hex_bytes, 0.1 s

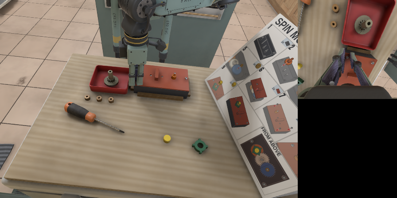R -14 436 440, 0 100 0, -14 0 99, 14. Base. Camera 516, 5 78 63, 100 -7 0

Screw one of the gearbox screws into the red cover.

800800800800800800FFF800800800
